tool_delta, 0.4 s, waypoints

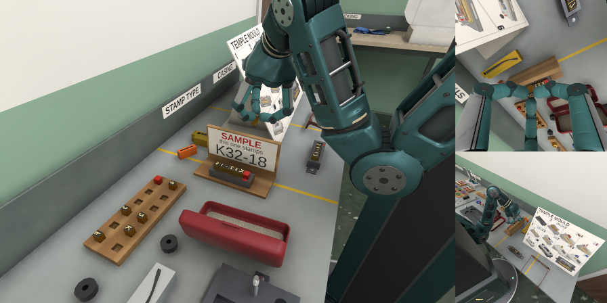R 60 250 463, -14 99 9, 7 10 -99, 11, tips 0 -14 136, 11 7 136, -13 7 136. Base. Camera 395, 0 59 81, 100 0 0

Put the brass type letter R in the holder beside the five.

R659440508490514500489t500506495i492495494m509494493 B500500500
